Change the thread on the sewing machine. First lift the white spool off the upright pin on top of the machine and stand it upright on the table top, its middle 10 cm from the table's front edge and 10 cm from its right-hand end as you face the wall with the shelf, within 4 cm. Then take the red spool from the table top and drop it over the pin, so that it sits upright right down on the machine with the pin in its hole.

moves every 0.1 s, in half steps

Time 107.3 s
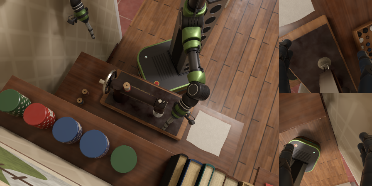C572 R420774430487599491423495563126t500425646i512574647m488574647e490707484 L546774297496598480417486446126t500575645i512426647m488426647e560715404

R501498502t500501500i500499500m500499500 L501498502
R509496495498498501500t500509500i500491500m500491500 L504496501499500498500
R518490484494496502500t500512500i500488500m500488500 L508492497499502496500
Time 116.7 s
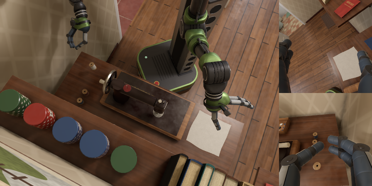C572 R418751389463555425410498543006t500489642i512512644m488513645e495709483 L593715290572561466431552449126t500575645i512426647m488426647e560715393

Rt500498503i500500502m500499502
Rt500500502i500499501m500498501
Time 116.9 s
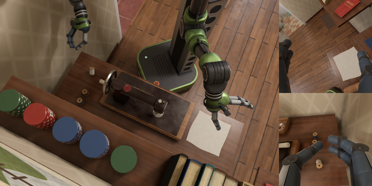C572 R418751389463555425410498543009t500487645i512513646m488513646e495709483 L593715290572561466431552449126t500575645i512426647m488426647e560715393

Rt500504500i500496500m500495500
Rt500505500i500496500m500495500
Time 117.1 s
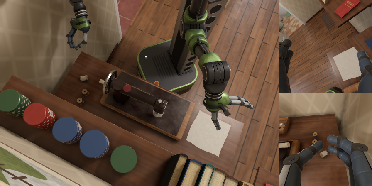C572 R418751389463555425410498543005t500489645i512511646m488511646e495709483 L593715290572561466432552449126t500575645i512426647m488426647e560715393

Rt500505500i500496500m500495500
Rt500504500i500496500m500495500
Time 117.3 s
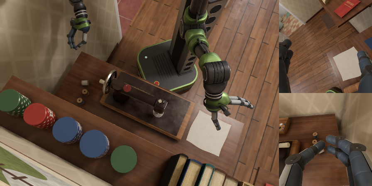C572 R418751389463555425410498543000t500492645i512509646m488508647e495709483 L593715290572561466431552449126t500575645i512426647m488426647e560715393

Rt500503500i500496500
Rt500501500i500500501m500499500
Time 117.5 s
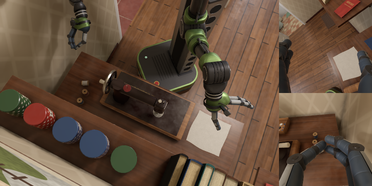C572 R418751389463555425410498543000t500494645i512507646m488505647e495709483 L593715290572561466431552449126t500575645i512426647m488426647e560715393

Rt500504498i500498499m500497498
R501498502
R499498498503502495500t500494500i500507500m500507500
